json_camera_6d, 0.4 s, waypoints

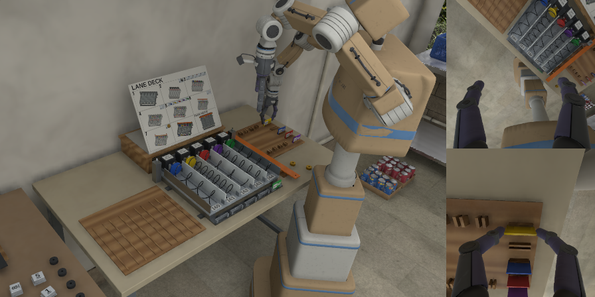R 239 -154 2224, -9 83 55, 73 -32 61, 53, tips 0 -35 146, 0 34 147. L 118 -170 1386, -9 83 55, 3 -55 84, 126, tips 0 75 146, 0 -74 147. Base. Camera 1105, 9 -83 -55
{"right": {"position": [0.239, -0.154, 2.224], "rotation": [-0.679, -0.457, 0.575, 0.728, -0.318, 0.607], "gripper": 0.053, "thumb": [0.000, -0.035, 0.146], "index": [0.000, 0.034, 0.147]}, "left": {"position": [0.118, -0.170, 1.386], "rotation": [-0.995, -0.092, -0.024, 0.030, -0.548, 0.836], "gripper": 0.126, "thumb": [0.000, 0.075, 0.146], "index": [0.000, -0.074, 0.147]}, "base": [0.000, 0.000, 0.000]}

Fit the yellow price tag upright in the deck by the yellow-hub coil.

{"right": {"position": [0.243, -0.185, 2.204], "rotation": [-0.679, -0.457, 0.575, 0.728, -0.318, 0.607], "gripper": 0.035, "thumb": [0.000, -0.016, 0.142], "index": [0.000, 0.007, 0.139]}, "left": {"position": [0.118, -0.170, 1.386], "rotation": [-0.995, -0.092, -0.024, 0.030, -0.548, 0.836], "gripper": 0.126, "thumb": [0.000, 0.075, 0.146], "index": [0.000, -0.074, 0.147]}, "base": [0.000, 0.000, 0.000]}
